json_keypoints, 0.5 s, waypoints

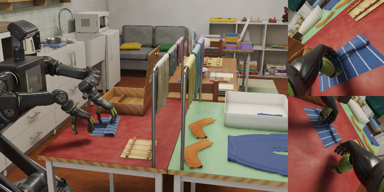R 471 -226 834, 0 0 -100, 76 65 0, 50, tips 15 14 125, 21 79 126, 4 80 125, -12 80 122, -27 82 109. L 523 -21 808, 1 0 -100, -99 -16 -1, 45, tips 15 -17 124, 21 -77 126, 4 -77 126, -13 -78 121, -28 -80 109. Base. Camera 1136 -1747 1527, -22 93 -30, 97 22 -1
{"right": {"points": [471.1, -225.8, 954.1, 443.8, -248.4, 834.1, 497.6, -203.0, 834.0], "thumb": [15.3, 14.1, 124.6], "index": [21.0, 79.3, 125.5], "middle": [4.0, 79.6, 125.3], "ring": [-12.4, 80.1, 121.5], "little": [-27.0, 82.2, 109.3]}, "left": {"points": [521.5, -20.5, 928.3, 490.2, -25.9, 808.1, 554.9, -15.7, 808.6], "thumb": [15.1, -16.7, 124.2], "index": [21.1, -77.3, 125.7], "middle": [3.8, -77.1, 125.6], "ring": [-12.9, -77.8, 121.2], "little": [-27.9, -79.9, 109.4]}, "base": [0.0, 0.0, 0.000]}

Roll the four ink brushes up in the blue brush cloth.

{"right": {"points": [470.9, -225.7, 954.2, 443.7, -248.3, 834.3, 497.4, -202.9, 834.2], "thumb": [15.3, 13.7, 124.6], "index": [21.0, 79.4, 125.5], "middle": [4.0, 80.0, 125.3], "ring": [-12.5, 80.4, 121.5], "little": [-27.1, 82.9, 109.4]}, "left": {"points": [517.0, -20.9, 926.8, 484.6, -26.4, 806.8, 549.4, -16.7, 806.7], "thumb": [15.2, -16.6, 124.2], "index": [21.2, -76.9, 125.0], "middle": [3.8, -78.2, 125.4], "ring": [-12.8, -77.4, 121.2], "little": [-27.8, -79.9, 109.4]}, "base": [-0.1, 0.0, 0.000]}
